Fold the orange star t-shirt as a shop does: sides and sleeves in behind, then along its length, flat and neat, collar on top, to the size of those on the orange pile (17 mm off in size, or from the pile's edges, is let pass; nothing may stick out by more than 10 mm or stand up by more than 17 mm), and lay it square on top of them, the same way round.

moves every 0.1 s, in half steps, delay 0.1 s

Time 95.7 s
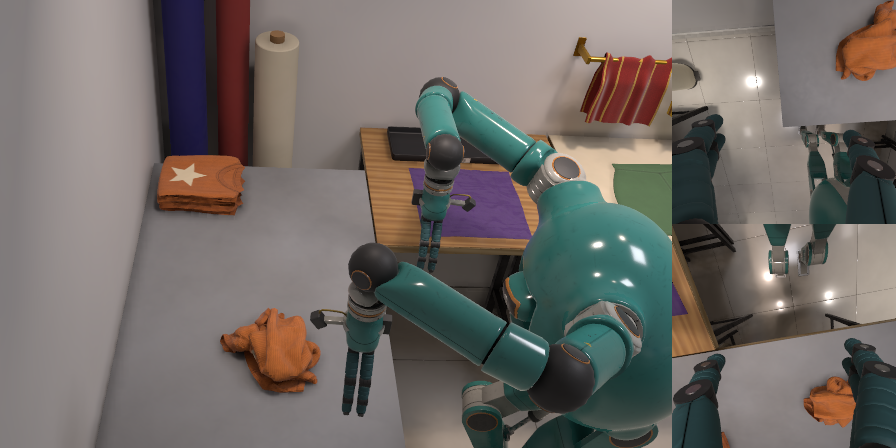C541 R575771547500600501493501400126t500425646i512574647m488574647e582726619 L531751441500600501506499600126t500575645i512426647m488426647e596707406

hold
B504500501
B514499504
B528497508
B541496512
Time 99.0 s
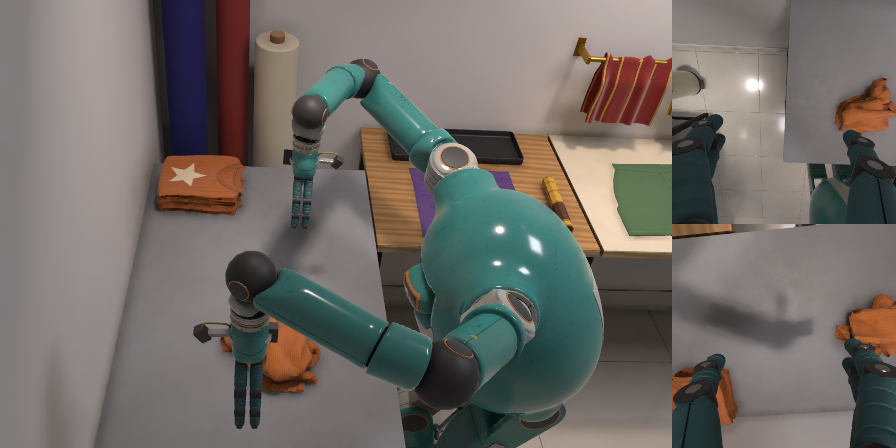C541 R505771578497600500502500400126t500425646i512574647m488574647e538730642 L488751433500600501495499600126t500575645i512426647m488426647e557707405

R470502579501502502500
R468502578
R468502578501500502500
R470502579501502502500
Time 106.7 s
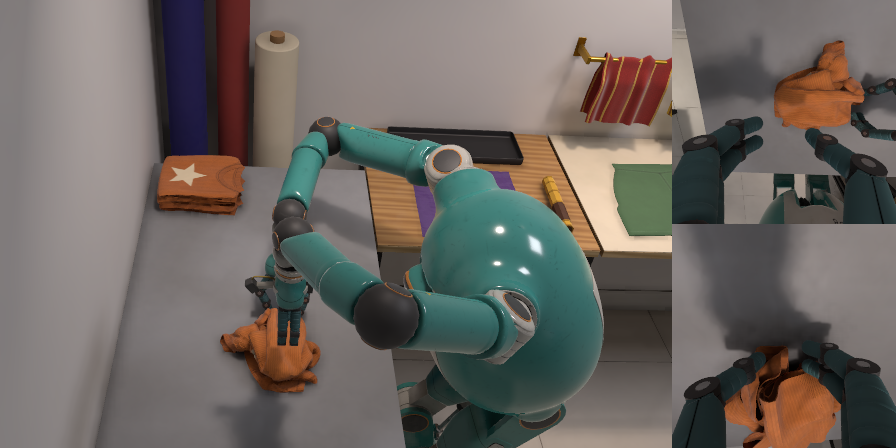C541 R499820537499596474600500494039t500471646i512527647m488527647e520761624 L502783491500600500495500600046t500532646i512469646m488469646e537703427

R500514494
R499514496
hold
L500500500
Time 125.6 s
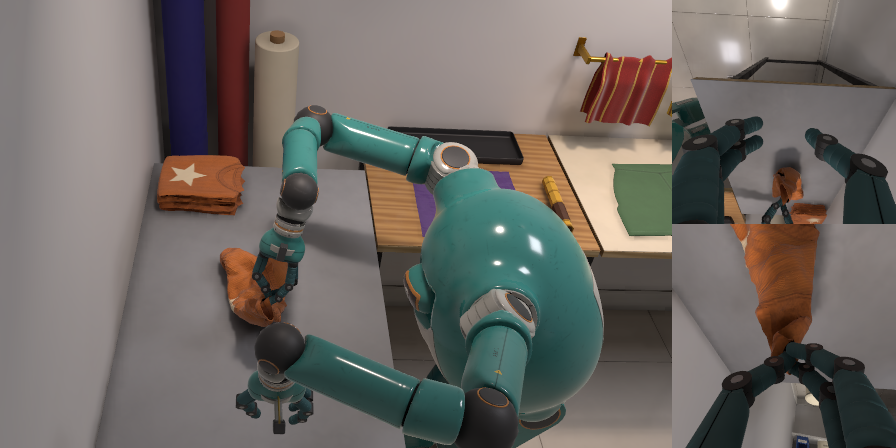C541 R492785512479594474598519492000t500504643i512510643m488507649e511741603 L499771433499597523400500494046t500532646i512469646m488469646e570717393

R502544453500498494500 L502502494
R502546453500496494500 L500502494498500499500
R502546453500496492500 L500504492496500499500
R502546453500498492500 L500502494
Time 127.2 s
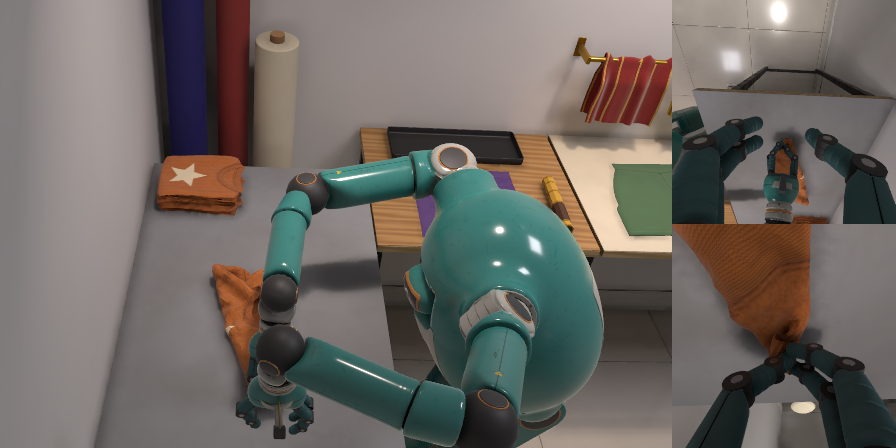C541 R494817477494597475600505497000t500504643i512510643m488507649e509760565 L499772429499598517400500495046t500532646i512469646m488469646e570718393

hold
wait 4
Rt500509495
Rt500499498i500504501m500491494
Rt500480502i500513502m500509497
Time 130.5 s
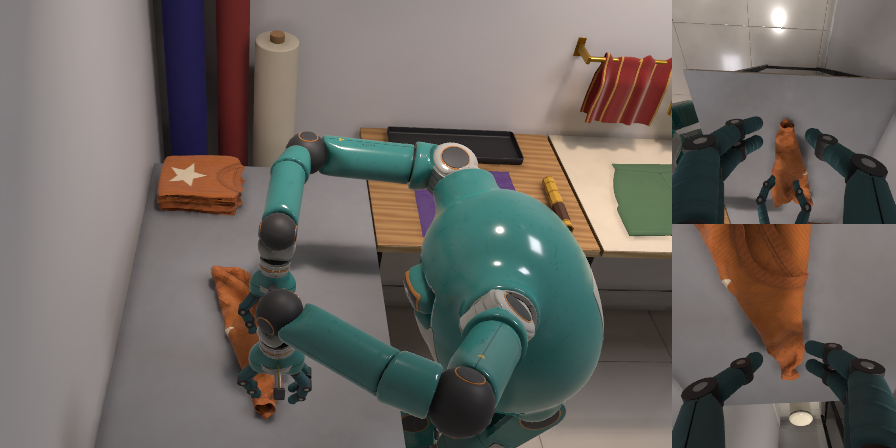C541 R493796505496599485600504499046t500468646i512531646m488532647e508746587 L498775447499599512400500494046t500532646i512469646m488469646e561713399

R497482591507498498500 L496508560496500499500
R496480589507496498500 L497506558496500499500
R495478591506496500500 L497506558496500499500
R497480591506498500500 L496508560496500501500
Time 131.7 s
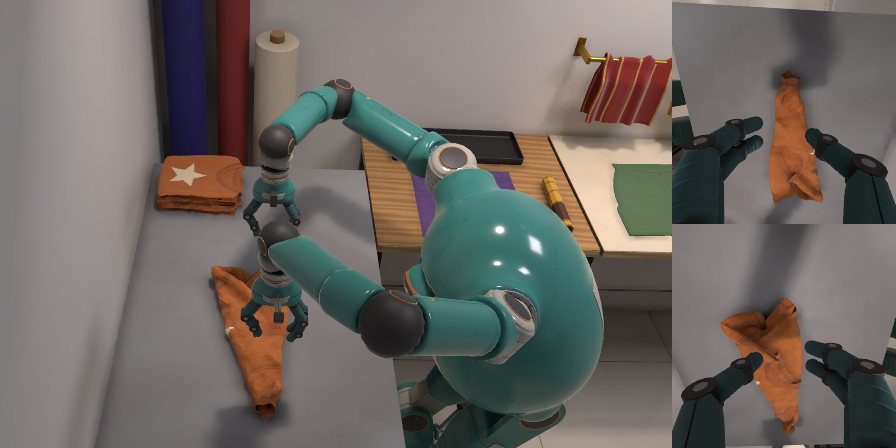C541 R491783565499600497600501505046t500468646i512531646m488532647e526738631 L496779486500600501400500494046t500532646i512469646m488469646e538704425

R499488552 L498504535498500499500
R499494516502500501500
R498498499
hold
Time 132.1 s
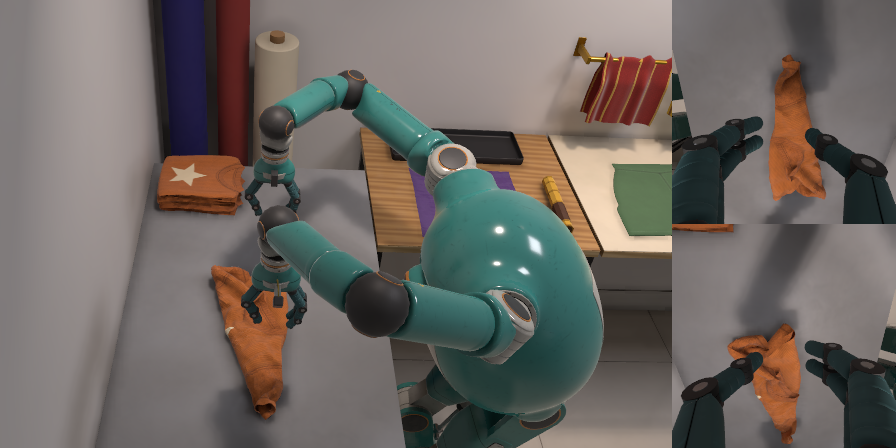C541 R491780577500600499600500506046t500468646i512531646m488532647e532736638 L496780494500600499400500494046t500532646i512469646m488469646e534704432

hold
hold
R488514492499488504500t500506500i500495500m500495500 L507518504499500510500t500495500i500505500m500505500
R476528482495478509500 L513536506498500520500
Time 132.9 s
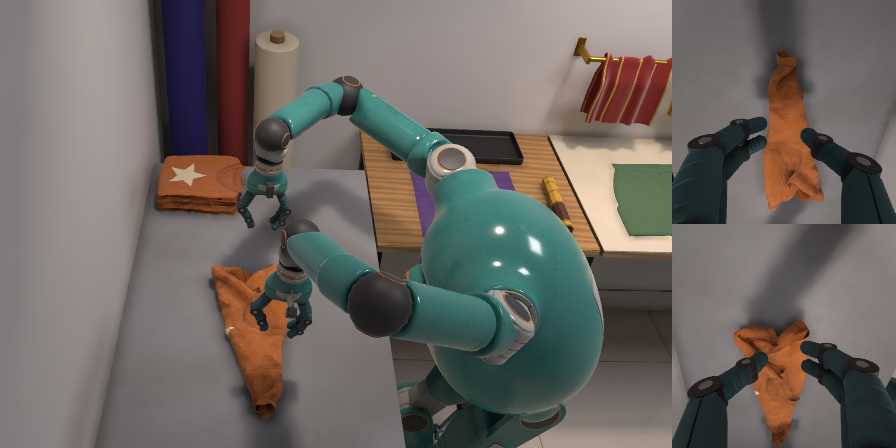C541 R485787572493600496597507524035t500474646i512525646m488526647e529740636 L498789495484599498401484494036t500527645i512474646m488474646e535702433

R470536480495474511500 L516542509499502523500t500493498i500506499m500506499
R470532480493474510500 L514540509499500523500t500504501i500498501m500498501
R471532479493472510500t500498500 L514542509499500523500t500504501
R470532480494472513500 L514542509499500523500
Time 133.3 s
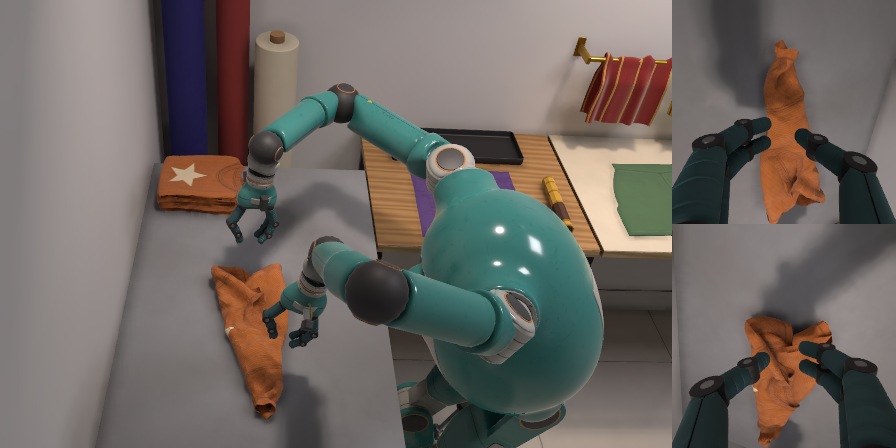C541 R478794567487599489589516543031t500476646i512524646m488524647e527744635 L501798497467594497406467495025t500521644i512478646m488478646e534701437

R470534480494474513500 L515542507500500521500e476514539
R470534480495474511500 L514540509500500521500
R470534480495474511500 L514540509499500523500
R472530481495476511500 L514538509499500523500
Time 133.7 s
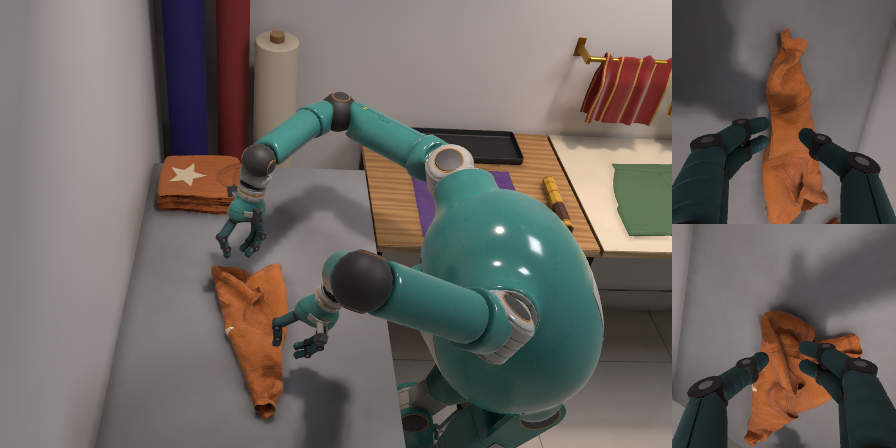C541 R471801563482597482576525559033t500474645i512524646m488524647e526750633 L504807499452588497412452496032t500525645i512476646m488476646e528705445

R485518487496484507500 L509524505
R495506496 L503508503501500504500
R500500500
hold
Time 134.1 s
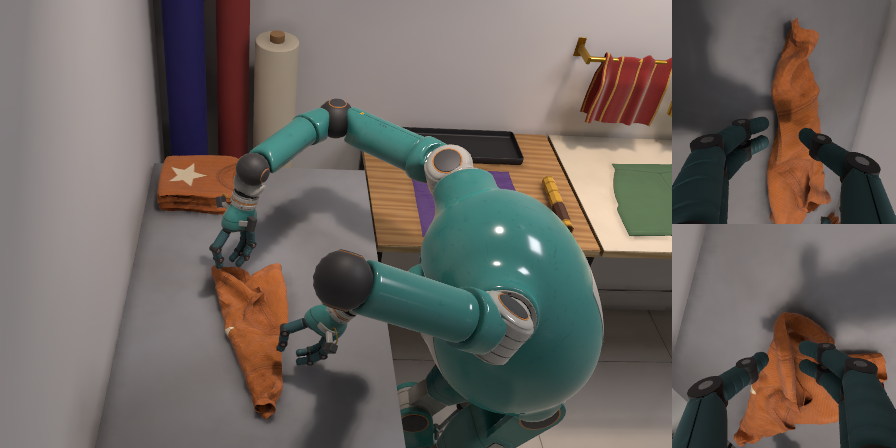C541 R467806560480595477567531567033t500474645i512524646m488524647e525753632 L506812500443582496418443496032t500525645i512476646m488476646e523711452

L499502498
R501506496 L497510497e498502501
R500514494 L494518494e494512500
R500518492 L494524494e490520499
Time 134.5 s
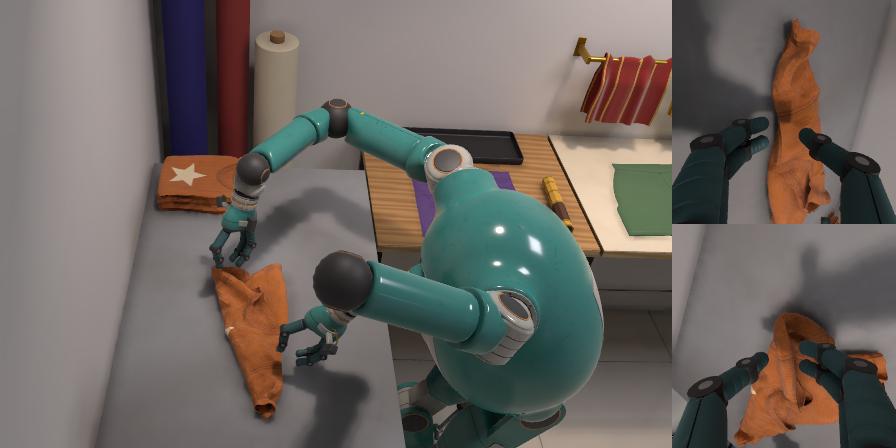C541 R467806559479595477567531567033t500474645i512524646m488524647e525753632 L505813499443582496418443496032t500525645i512476646m488476646e523711452

R500518492 L494526492e490520499
R500518492 L494524494e491522501
R500516492 L493522496e492520500
R500516494 L489514496e496510499
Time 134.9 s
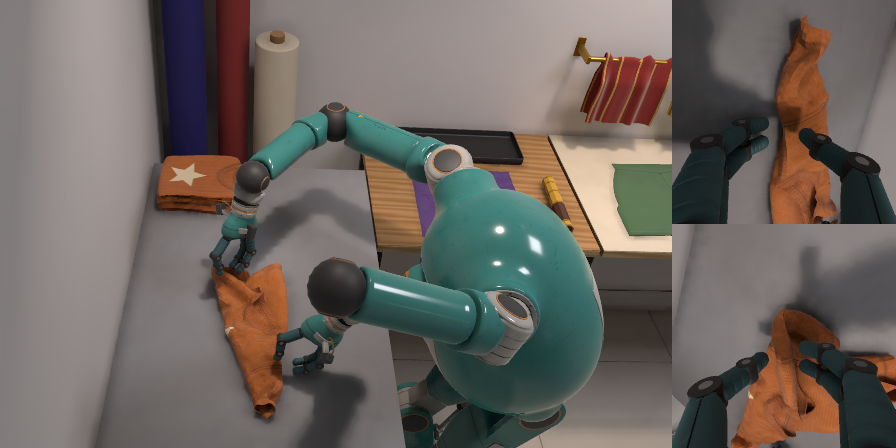C541 R467810558480595477567531567033t500474645i512524646m488524647e524755631 L504818498443582496418443496032t500525645i512476646m488476646e520716452

R499516496 L486506498
R497512497 L484498499
R497514497 L486500498
R497516497 L485500500
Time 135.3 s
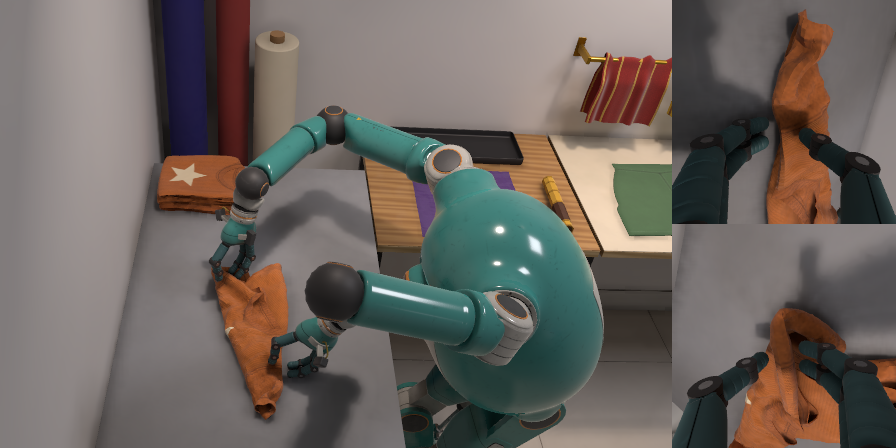C541 R467813557480595477567531567033t500474645i512524646m488524647e524757630 L501820497443582496418443496032t500525645i512476646m488476646e520717451

R497514497 L485500500
L492500500
hold
R500500500
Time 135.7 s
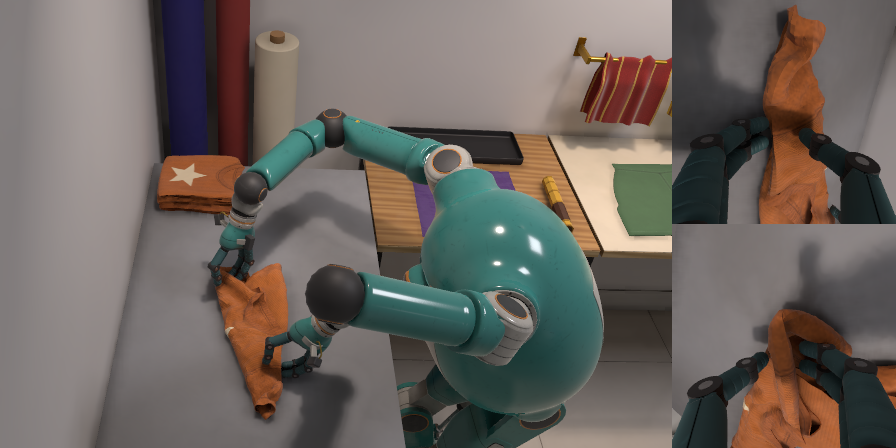C541 R466816556480595477567531567033t500474645i512524646m488524647e523758629 L498820497443582496418443496032t500525645i512476646m488476646e520717450

hold
Rt500504500i500496500m500496500 Lt500497500i500504500m500504500
R501500496t500505500m500495500 L498500499t500496500
R504502495i500496500m500495500 L496500501t500496500i500505500m500505500
R506502495t500505500i500496500m500495500 L494502500t500496500i500504500m500504500
R506502495t500505500i500496500m500495500 Lt500496500i500504500m500504500
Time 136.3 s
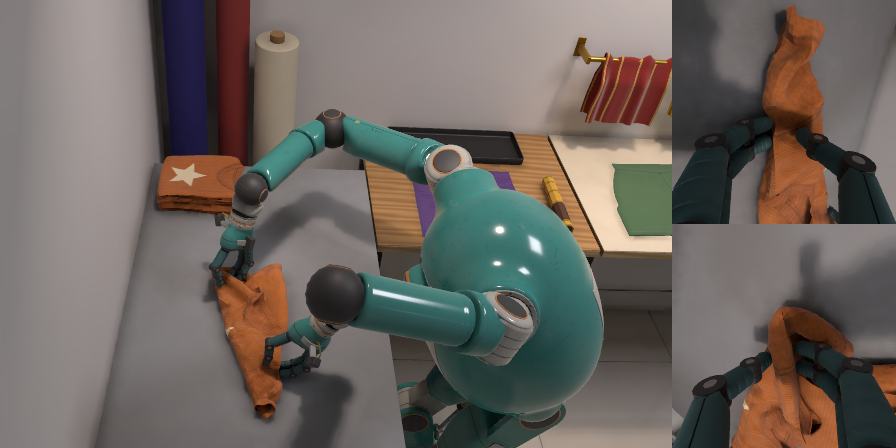C541 R467816555479595477567531567024t500479645i512520646m488519647e523758629 L498820497443582496418443496024t500521645i512480646m488480646e520717450

Rt500505500i500496500m500495500 L498502499t500496500i500504500m500504500
Rt500505500i500496500m500495500 L498504499t500496500i500504500m500504500
Rt500505500i500496500m500495500 L500506500t500496500i500504500m500504500
Rt500505500i500496500m500495500 Lt500496500i500504500m500504500
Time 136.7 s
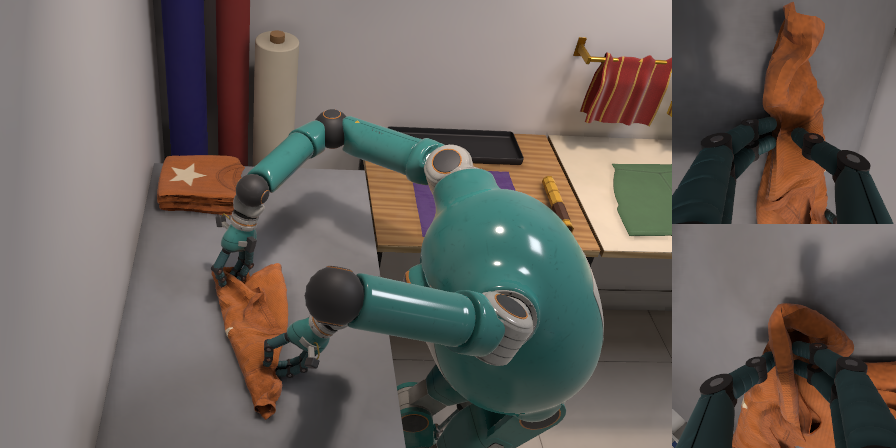C541 R467816555479595477567531567012t500485645i512516646m488514647e523759629 L497821497443582496418443496014t500516645i512485646m488484646e520718449

Rt500505500i500496500m500495500 L500504500t500496500i500504500m500505500
Rt500505500i500496500m500495500 L500504500t500496500i500505500m500505500
Rt500505500i500495500m500494500 L500506500t500496500i500505500m500505500
Rt500505500i500495500m500494500 Lt500496500i500505500m500505500
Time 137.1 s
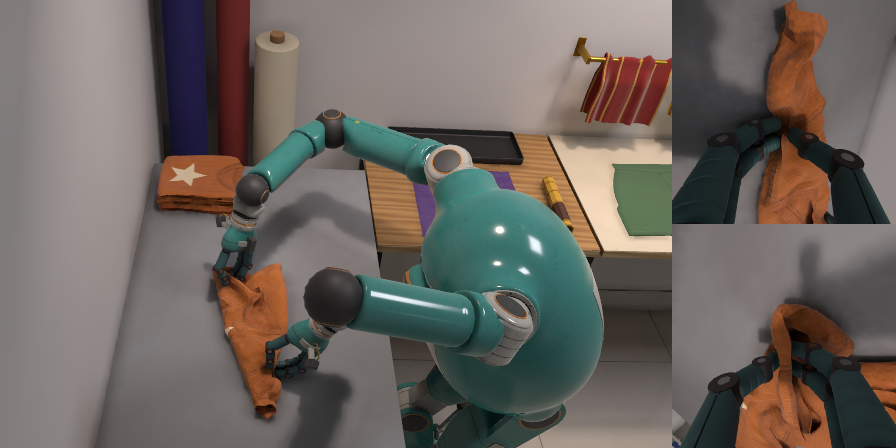C541 R467816555479595477567531567001t500491645i512511646m488508647e523759629 L497822497443582496418443496005t500511645i512489647m488490647e520719450

Rt500505500i500495500m500494500 L500502500t500496500i500505500m500505500
Rt500506500i500495500m500494499 Lt500496500i500505500m500505500
Rt500502499i500494500 Lt500495500i500505500m500506500
Ri500493499m500495498 Lt500494500i500506500m500506500
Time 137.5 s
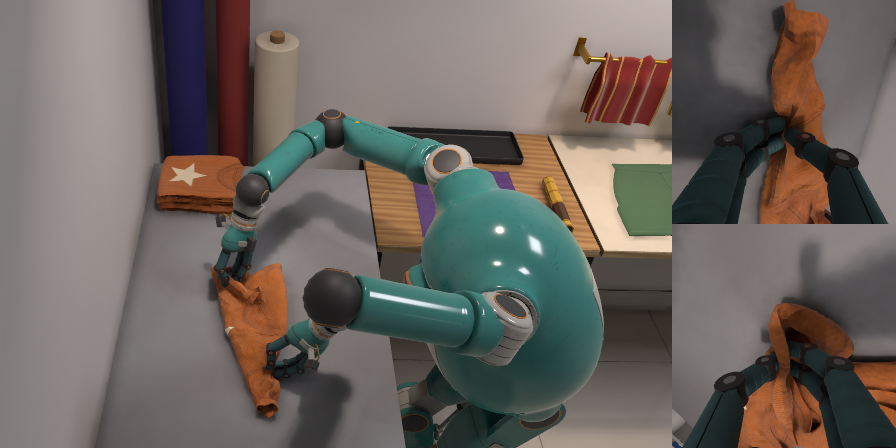C541 R467816555479595477567531567000t500493647i512507648m488506649e523759629 L497823497443582496418443496000t500509646i512493647m488494647e519719450

Rt500505498i500497499 Lt500497499i500503499m500503499
Rt500518492i500490494m500487493 Lt500484492i500513494m500513494
Rt500528484i500481489m500478488 Lt500472484i500523488m500523488
Rt500534477i500475485m500472483 Lt500466477i500528483m500528483
Rt500533477
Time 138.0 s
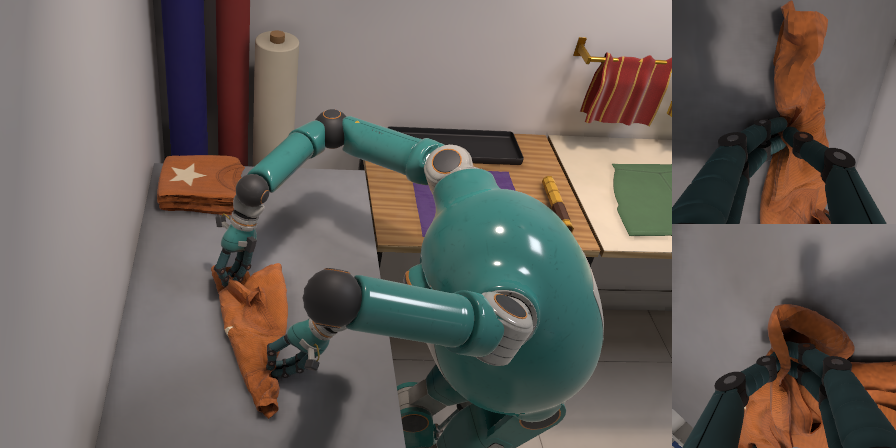C541 R467816555479595477567531567000t500496646i512505647m488504648e523759629 L497823497443582496418443496000t500507646i512495648m488496648e519719450

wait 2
R502490501500504500500 L498488499e506488502
R504482501500510500500 L498478499e510476495
R506480502500512500500e501482502 L498472499e515474492
R506482502500512500500 L498472499e513472491
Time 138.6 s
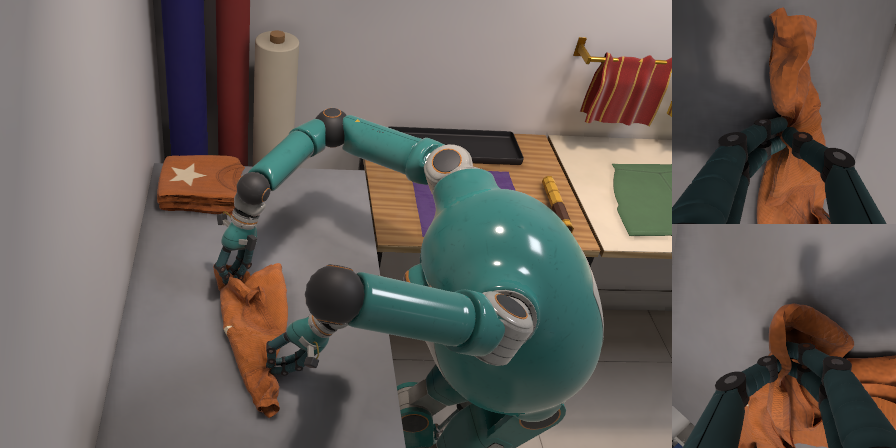C541 R467814555479595477570531565000t500496646i512505646m488504647e523758629 L497820497443582496418443496000t500506646i512495647m488496647e520717449

R506478502500512500500 L496472501e512476493
R506482502500510500500 L496474501e512478493
R506480502500510500500 L496472501e514476494
R508478502500512500500 L496470499e516474495
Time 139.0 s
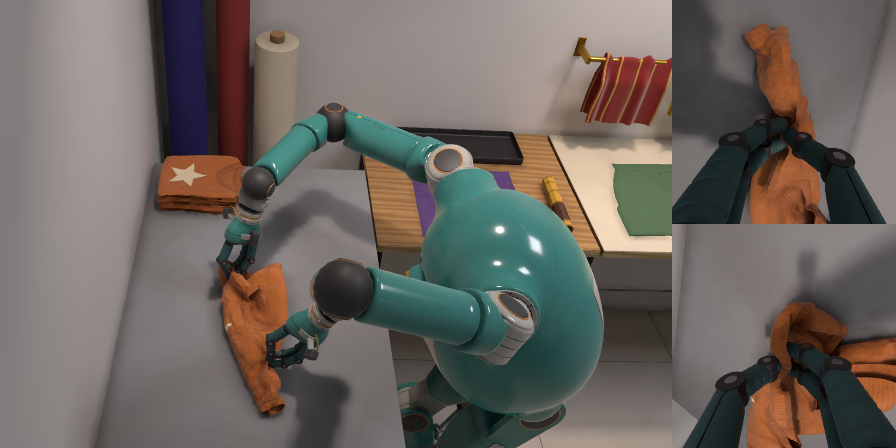C541 R469810555477595479575531558000t500496646i512505646m488504647e523754630 L496814497443582496418443496000t500506646i512495647m488496647e523711448

R511470504499518502500 L490464497501500496500
R515460505499522504500 L486456498500500494500
R519454506499524504500 L484452497500500494500e526474470
R519454506499524504500 L484450497500500492500e524484463
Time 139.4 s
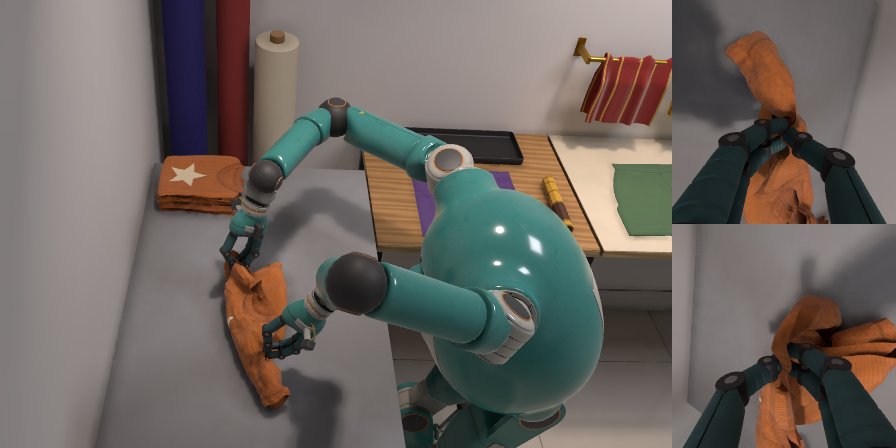C541 R471804556473595482581533548000t500496646i512505646m488504647e524751631 L494806497445583497417445496000t500506646i512495647m488496647e528705445

R519456506501524504500 L483450495500500492500e526482470
R519454506501524504500 L482450497500500494500e524482478
R519454508499524504500 L484452497500500494500e518492474
R517454507498524506500 L484452497500500494500e515498471
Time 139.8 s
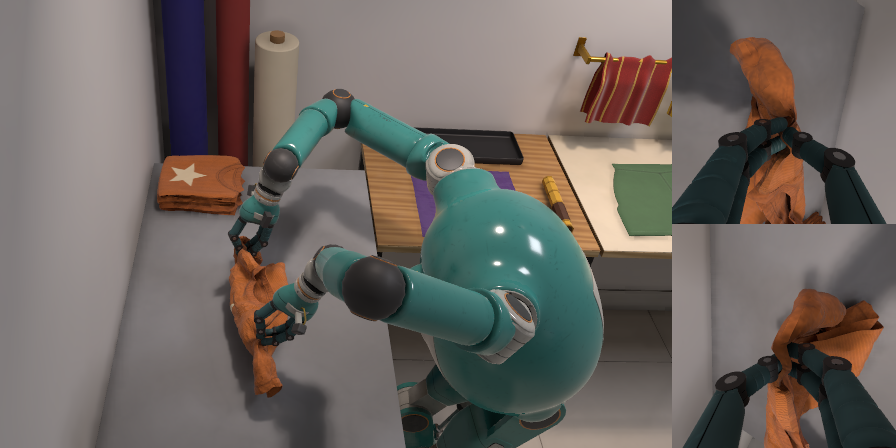C541 R476794558466593488588536532000t500496645i512505646m488504647e526746633 L491795496450586497414450496000t500506646i512495647m488496647e533701438

R517456505498524506500 L485452495500500492500e513500477
R519456506499524504500 L485450495500498492500e515492486
R519456506499524504500 L484452497500498494500e515488492
R517458505499524504500 L484456497500500494500e512490495
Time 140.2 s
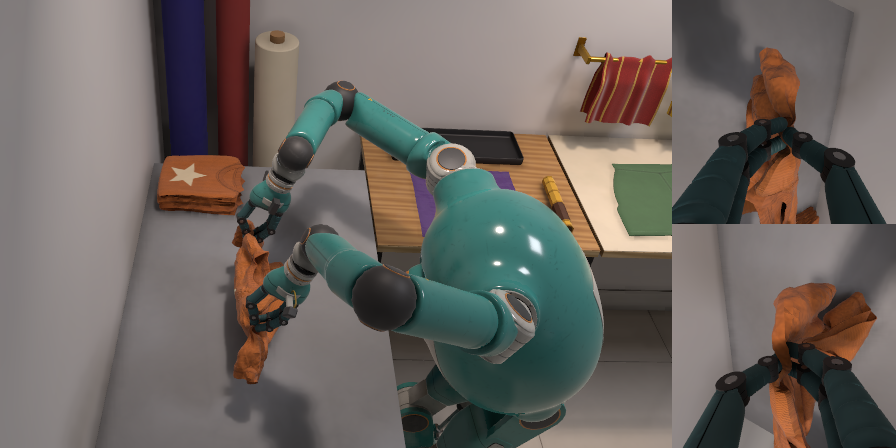C541 R480783559461592493590540515000t500496645i512505646m488504647e527740633 L488784495455589497411455495000t500506646i512495647m488496647e537700433

R510474503 L490472497
R502490501502504501500 L496490499
hold
hold
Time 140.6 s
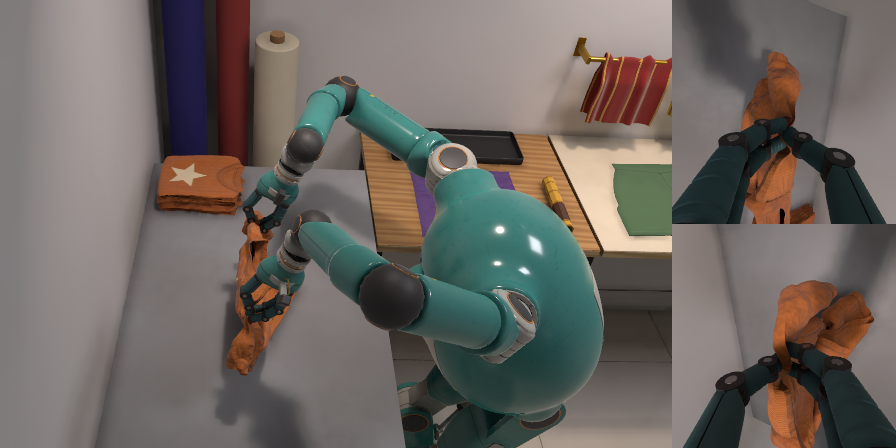C541 R482778560458591498591542505000t500497645i512505646m488504647e527737632 L486778495458591497410458495000t500506646i512495647m488496647e539698432

hold
hold
hold
hold
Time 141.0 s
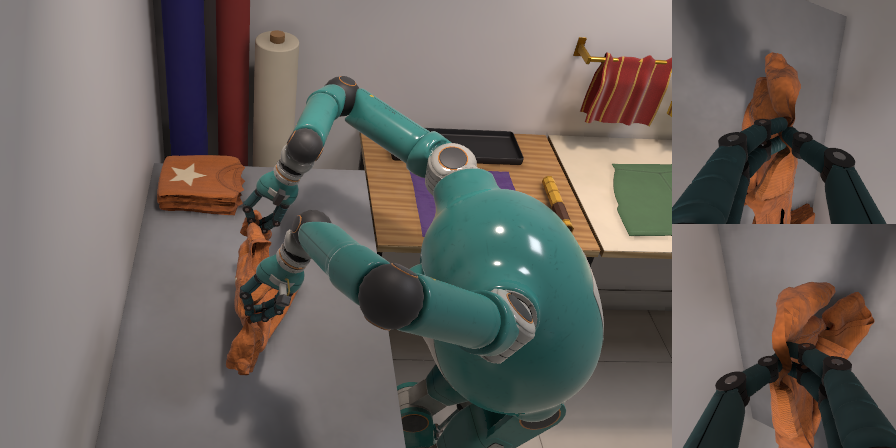C541 R482778560458591498591542505000t500497645i512505646m488504647e526737632 L486778495458591497410457495000t500506646i512495647m488496647e539698432

hold
hold
hold
hold
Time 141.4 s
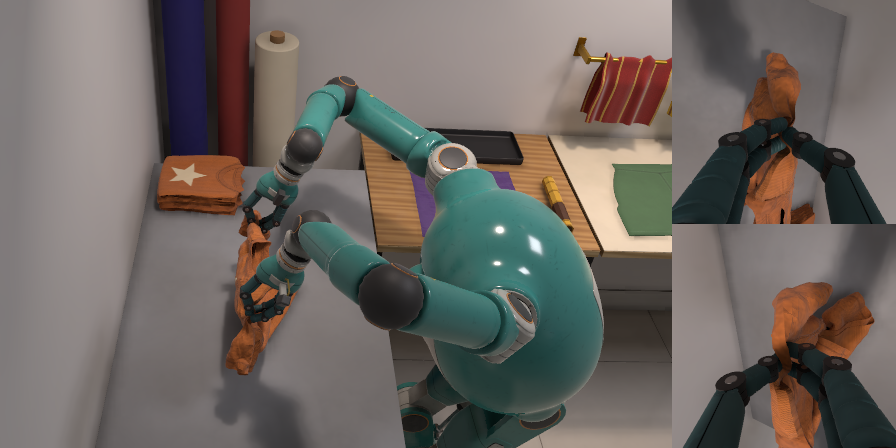C541 R482778560458591498591542505000t500497645i512505646m488504647e526737632 L486778495458591497410457495000t500506646i512495647m488496647e538698432

hold
hold
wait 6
R504474499499502504500 L505474497499500502500
R509448497498502508500 L507448496500500506500e515498479
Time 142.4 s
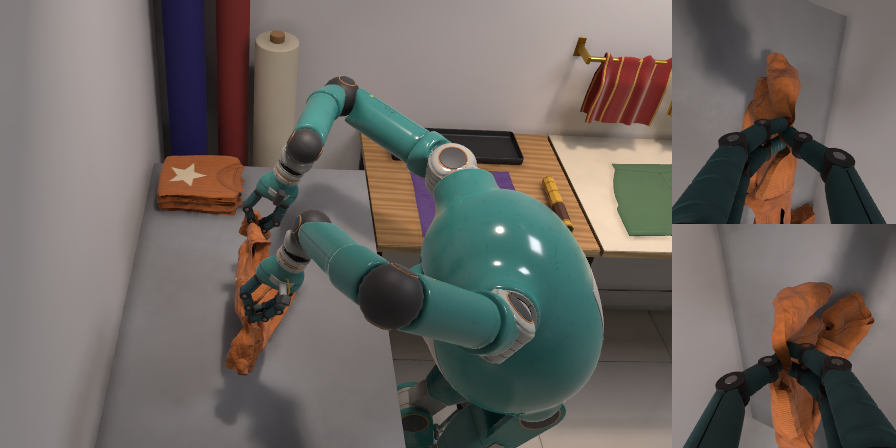C541 R482778560458591498591542505000t500497645i512505646m488504647e526737632 L486778495458591497410457495000t500506646i512495647m488496647e538698432

R512436495499500510500 L510436495499500510500e516502474
R510440495499500510500 L511440493499500510500e513504477
R509440497500500508500 L508440494499500510500e513502479
R509438497500500508500 L508438494499500510500e512502483
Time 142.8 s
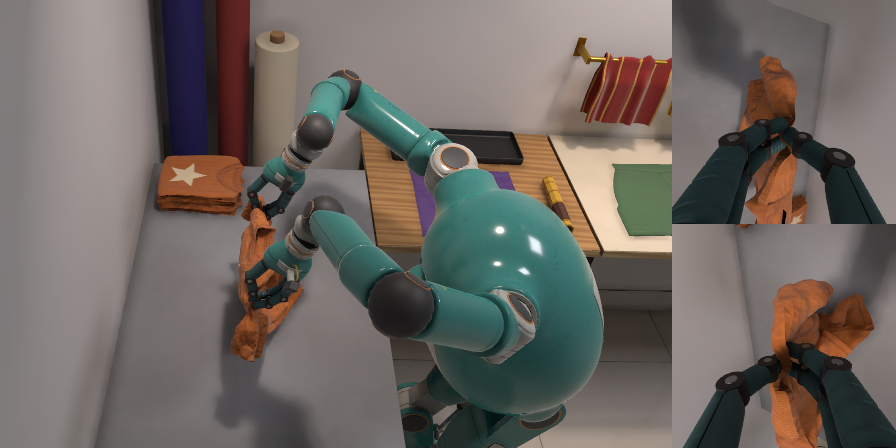C541 R484765559452588497588548504000t500497645i512505646m488504647e528732632 L488765494452588497412452496000t500506646i512495647m488496647e542698427

R509440497500500508500 L510440495500500508500e511504485
R509440497500500508500 L510440495500500508500e509504486
R507438496501500511500 L510438495499500510500e511496491
R509438497501500511500 L508440494499498510500e511496493
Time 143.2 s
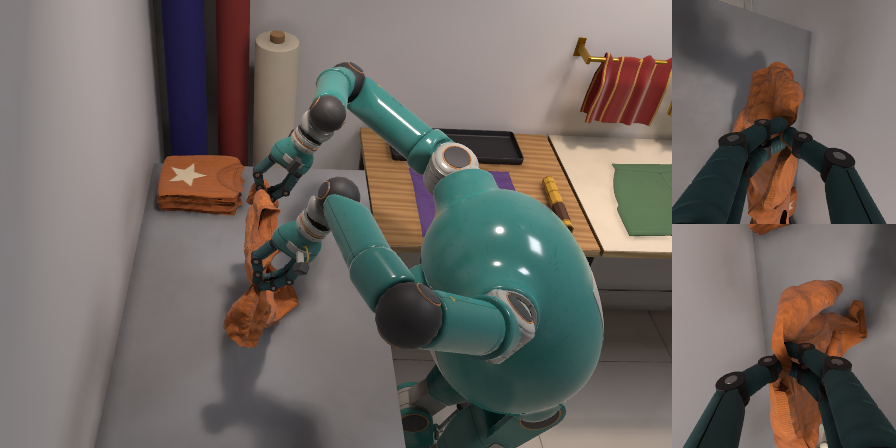C541 R486752559447585497584553505000t500497645i512505646m488504647e528726631 L490752493446584497416446496000t500506646i512495647m488496647e544699423

R509440497500500508500t500530479 L508440494500498508500e506500494
R509440497500502508500 L510440495500500508500e508498494
R507438496499502510500e509466492 L510438495499500510500e507496498
R509440497499500510500e518458495 L510440495499500510500e507496498
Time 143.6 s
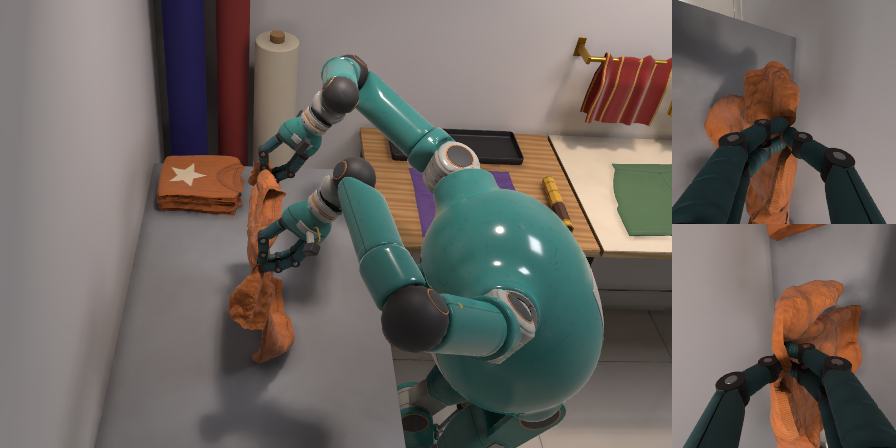C541 R488738558441580497580559504000t500497645i512505647m488504647e529720628 L492738492441580497420441496000t500506646i512495647m488496647e547698421

R509440497500500508500e518460495 L510440495499500510500
R509440497500500508500e511468491 L510440495499500510500
R509440497499500510500e517464493 L510440495500500508500
R509440497499500510500e521462494 L508440494500500508500
